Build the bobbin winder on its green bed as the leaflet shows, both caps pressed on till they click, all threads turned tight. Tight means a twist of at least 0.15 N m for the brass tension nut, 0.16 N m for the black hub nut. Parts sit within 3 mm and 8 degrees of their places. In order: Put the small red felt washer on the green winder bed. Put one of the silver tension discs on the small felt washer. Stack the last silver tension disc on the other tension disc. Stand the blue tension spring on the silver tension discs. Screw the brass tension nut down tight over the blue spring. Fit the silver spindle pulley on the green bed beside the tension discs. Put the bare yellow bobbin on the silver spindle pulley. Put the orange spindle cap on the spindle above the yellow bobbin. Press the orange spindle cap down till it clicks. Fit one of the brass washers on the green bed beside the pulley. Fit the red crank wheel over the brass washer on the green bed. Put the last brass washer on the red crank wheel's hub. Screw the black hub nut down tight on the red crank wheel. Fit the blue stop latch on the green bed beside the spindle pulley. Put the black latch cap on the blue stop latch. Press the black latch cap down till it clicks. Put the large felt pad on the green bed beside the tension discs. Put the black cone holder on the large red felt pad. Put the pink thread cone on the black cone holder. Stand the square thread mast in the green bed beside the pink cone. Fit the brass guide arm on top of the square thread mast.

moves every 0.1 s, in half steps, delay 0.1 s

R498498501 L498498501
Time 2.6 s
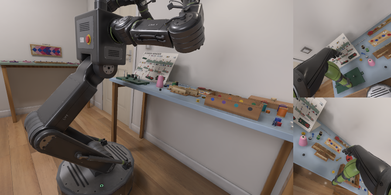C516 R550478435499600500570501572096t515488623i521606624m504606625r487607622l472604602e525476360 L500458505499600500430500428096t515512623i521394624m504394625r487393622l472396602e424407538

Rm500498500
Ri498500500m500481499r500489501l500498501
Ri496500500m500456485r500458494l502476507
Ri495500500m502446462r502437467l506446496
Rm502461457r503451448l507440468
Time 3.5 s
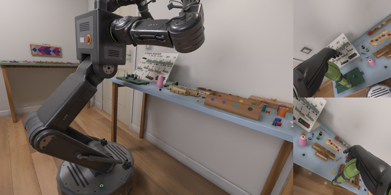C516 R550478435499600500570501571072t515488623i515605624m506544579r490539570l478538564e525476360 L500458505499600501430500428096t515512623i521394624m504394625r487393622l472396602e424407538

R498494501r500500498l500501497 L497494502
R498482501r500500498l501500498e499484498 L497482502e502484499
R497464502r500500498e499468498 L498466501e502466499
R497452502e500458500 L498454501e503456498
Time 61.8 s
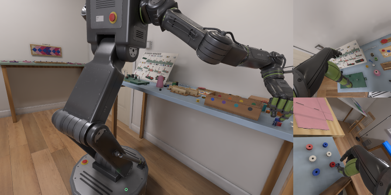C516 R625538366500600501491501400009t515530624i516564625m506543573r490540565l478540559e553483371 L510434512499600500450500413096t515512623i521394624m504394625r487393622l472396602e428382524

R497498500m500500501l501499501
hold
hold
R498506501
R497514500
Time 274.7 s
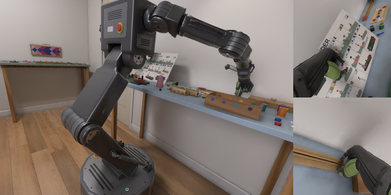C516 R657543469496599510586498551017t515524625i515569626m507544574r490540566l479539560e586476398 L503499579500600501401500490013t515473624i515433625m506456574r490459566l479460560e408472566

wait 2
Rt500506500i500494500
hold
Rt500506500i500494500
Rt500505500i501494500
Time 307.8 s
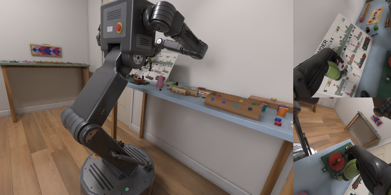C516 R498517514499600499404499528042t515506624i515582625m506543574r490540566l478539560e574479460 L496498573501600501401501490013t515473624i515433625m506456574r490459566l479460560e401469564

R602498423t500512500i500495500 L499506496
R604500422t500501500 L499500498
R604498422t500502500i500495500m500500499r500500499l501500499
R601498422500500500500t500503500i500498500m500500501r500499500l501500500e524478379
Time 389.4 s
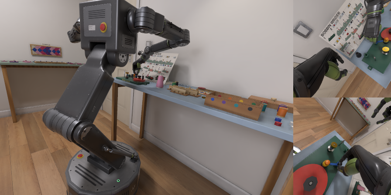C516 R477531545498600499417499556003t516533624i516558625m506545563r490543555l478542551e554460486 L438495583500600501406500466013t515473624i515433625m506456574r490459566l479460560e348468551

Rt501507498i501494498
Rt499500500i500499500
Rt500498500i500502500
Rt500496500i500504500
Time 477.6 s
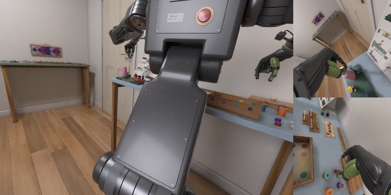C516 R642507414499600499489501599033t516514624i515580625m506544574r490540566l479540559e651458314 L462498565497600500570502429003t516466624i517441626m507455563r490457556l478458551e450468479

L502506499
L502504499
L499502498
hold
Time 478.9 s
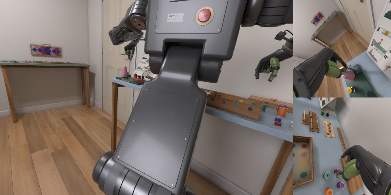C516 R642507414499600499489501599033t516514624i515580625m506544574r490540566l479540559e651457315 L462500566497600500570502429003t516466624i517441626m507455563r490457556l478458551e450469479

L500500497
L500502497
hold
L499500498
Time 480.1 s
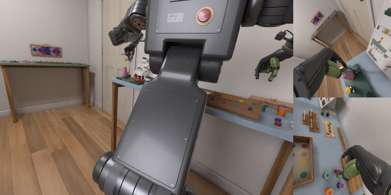C516 R642507414499600499489501599033t516514624i515580625m506544574r490540566l479540559e651457315 L462503566497600500570502429003t516466624i517441626m507455563r490457556l478458551e450470479

L498504497
L499504498
hold
hold
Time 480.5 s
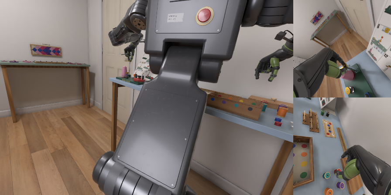C516 R642507414499600499489501599033t516514624i515580625m506544574r490540566l479540559e651457315 L462505566498600500570502429003t516466624i517441626m507455563r490457556l478458551e450470478

L500498497
hold
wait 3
L499500498
hold
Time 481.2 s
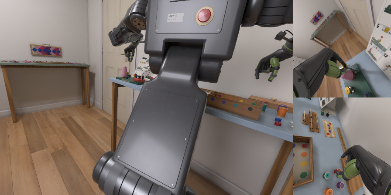C516 R642507414499600499489501599033t516514624i515580625m506544574r490540566l479540559e651457315 L462505566497600500570502429003t516466624i517441626m507455563r490457556l478458551e450471478

L500500497
L500498497
hold
hold
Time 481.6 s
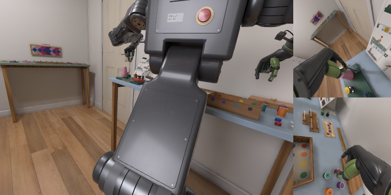C516 R642507414499600499489501599033t516514624i515580625m506544574r490540566l479540559e651457315 L462505566497600500570502429003t516466624i516441626m507455563r490457556l478458551e450471478

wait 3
Lt502485495i502514495m500499500
Lt501494498i500503499m500500501
Lt500513503i498483503m500501504r500501502l500501501
Lt499533502i498463500l501502502
Lt499541499i499462498m499501505r500503506l501502506
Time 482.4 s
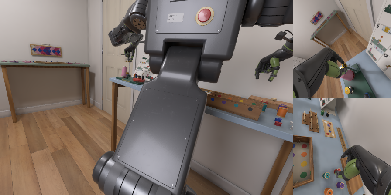C516 R642507414499600499489501599033t516514624i515580625m506544574r490540566l479540559e651457315 L462505566497600500570502429015t516472626i515430628m507456565r490458557l478459551e450471478

Li501472495m499500506r500502507l501502506
Lt500517496m500500506l500501503
Lt500508498m500500505r500499503l500500502
Li500499500r500500502l500500502
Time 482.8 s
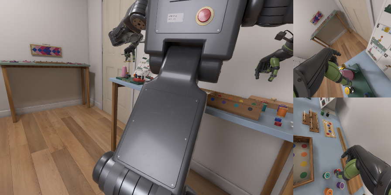C516 R642507414499600499489501599033t516514624i515580625m506544574r490540566l479540559e651457315 L462505566497600500570502429069t515510624i516395624m506457573r490460564l478461557e450471478

Lr500500502
hold
Lt500495501i500502501
L496492495t500484501i500511502
L494484492t500485500i500511502
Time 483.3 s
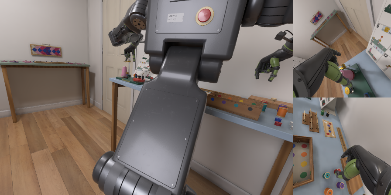C516 R642507414499600499489501599033t516514624i515580625m506544574r490540566l479540559e651457315 L462505566497600500570502429070t515511623i516395624m506457574r490460566l478461559e450471478

L488486484500500497500t500488495i500513497
L480492475502498496500t500490489i499511492
L478502476t501489484i500513484
L487510485t501489487i501511485
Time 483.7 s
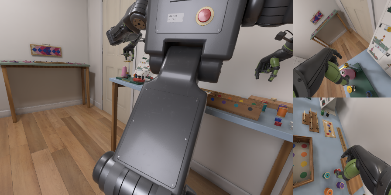C516 R642507414499600499489501599033t516514624i515580625m506544574r490540566l479540559e651458314 L460503563499600500570501429042t515492619i515413622m506457574r490460566l478461559e446470476

L495512494t501488493i502510491
L499506498t500491497i501510497
L499502498t501490500i501510500
L499500498t500500499i500501499m500500499r500500499
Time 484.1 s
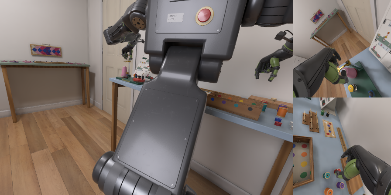C516 R642507414499600499489501599033t516514624i515580625m506544574r490540566l479540559e651458314 L458506561499600501571501429020t517477607i517428608m506457574r490460566l478461559e443470474

Lt501500500i500505500m500499500r499500500
Lt500501500i500503500m500499500r500500501
Lt500500499i501506499m500500499r500500499l501500499
Lt500496500i500502500m500501500r501500500l501500501
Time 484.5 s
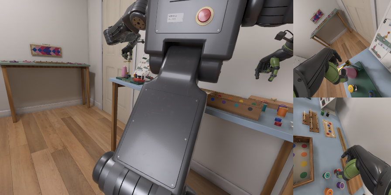C516 R642507414500600499489501599033t516514624i515580625m506544574r490540566l479540559e651457315 L458506561499600501571501429015t517475606i517434608m506456574r490460566l478461559e443470474

Lt500495500m500500501
Lm500500501r500500501l500500501
Lt500500499i500502499r499500500
L500502497t500501500i500501500
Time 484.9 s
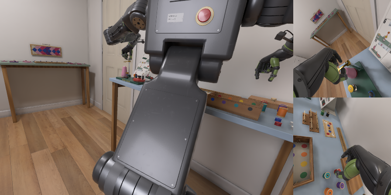C516 R642507414499600499489501599033t516514624i515580625m506544574r490540566l479540559e651457315 L458506561499600500571501429009t517470606i518436608m506457574r491460566l479461560e443470474

L500508497t500498499i500504499m500500499r500500499l500500499
L500512497502500499500t500500501i500500501
L499512498t500500501m500500501r500500501l501500500
L499510498t500500501m500500501r500500501
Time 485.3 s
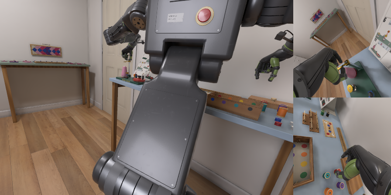C516 R642507414499600499489501599033t516514624i515580625m506544574r490540566l479540559e651457315 L458508561499600501571501429008t517470606i518438607m506457574r490460566l479461559e443471474

L499506498i500499500
L500502497
hold
hold
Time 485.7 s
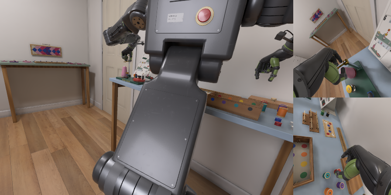C516 R642507414500600499489501599033t516514624i515580625m506544574r490540566l479540559e651457315 L458510561500600501571501429008t517470607i518436608m506457574r490460566l479461560e443471473

L499498498t500498500i500503500
Lt500498499i500502499
Lt500499500i500502500
Lt500499499i500502499
Lt501496498i501505498m500500498r500500498l500500498
Lt500498500i500501500m500499500r500500499l499500500
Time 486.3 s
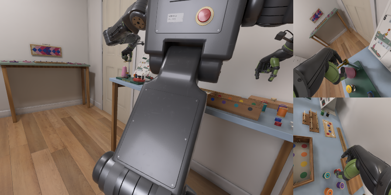C516 R642507414500600499489501599033t516514624i515580625m506544574r490540566l479540559e651457315 L458510561500600501571501429005t517468606i518439608m506457574r490460566l479461560e443471473

Lt500498499i500502499m500500499l500500499
Lt500501501i500499501m500500501r500500501l500500501
Lt500498499i500503499m500500499r500499500l501500500
Lt500501501i500499501m500500501r500500501l500500501
Lt500497499i500503499m500499500r500500499l500500499
L503496500t500501501i500500501m500500501r500500501l500500501
L505498504t500497499i500503499m500500499r500500499l500500499
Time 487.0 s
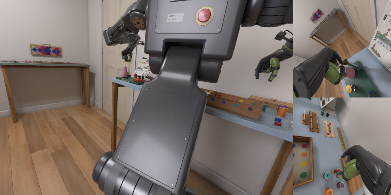C516 R642507414499600499489501599033t516514624i515580625m506544574r490540566l479540559e651457315 L458510561500600501571501429001t518465606i518441607m506457573r490460566l479461559e443471473

L507498507t500500501i500499501m500500501r500500501l500500501
L509498509
L510498507t500501501
L509498506
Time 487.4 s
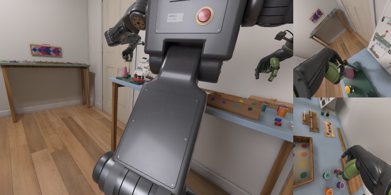C516 R642507414500600499489501599033t516514624i515580625m506544574r490540566l479540559e651457315 L459510563500600501571501429000t518464606i518442608m506457574r490460566l478461560e445472475

L506496505
L505498504
L503498500
hold
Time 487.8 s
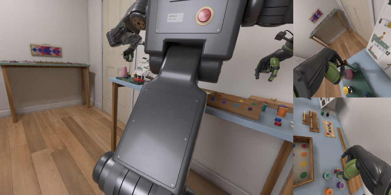C516 R642507414499600499489501599033t516514624i515580625m506544574r490540566l479540559e651457315 L461510564500600501571501429001t518464606i518441608m506456574r490460566l478461560e447472476

L496496495
L494498492
L494498492
L494498492
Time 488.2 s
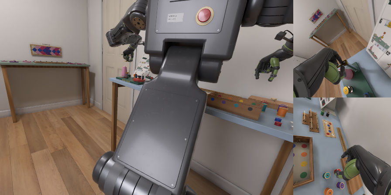C516 R642507414499600499489501599033t516514624i515580625m506544574r490540566l479540559e651457315 L461510564500600501571501429001t518465606i518441608m506456574r490460566l478461560e446472476

L495496494
L496496495
L496498495
L496498495
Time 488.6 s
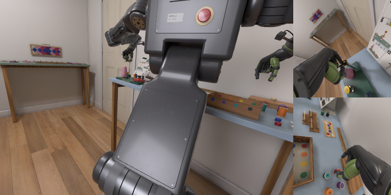C516 R642507414499600499489501599033t516514624i515580625m506544574r490540566l479540559e651457314 L460510563500600501571501429001t518465606i518441608m506456574r490460566l478461560e445472475

L496498495
L496498495
hold
L496498495
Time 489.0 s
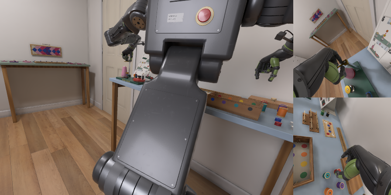C516 R642507414499600499489501599033t516514624i515580625m506544574r490540566l479540559e651457315 L459510562500600501571501429001t518465606i518441608m506456574r490460566l478461560e444472474

hold
hold
hold
L500482497t500509500i499492500
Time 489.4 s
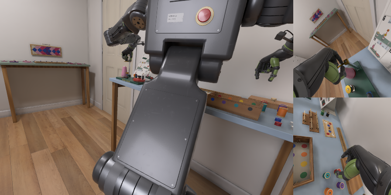C516 R642507414500600499489501599033t516514624i515580625m506544574r490540566l479540559e651457315 L458510562500600501571501429001t518465606i518441608m506456574r490460566l478461560e444472474

L498464497t499518502i498481500
L483450490t497517502i497481501
L465442479t498511502
L445436468t499506500
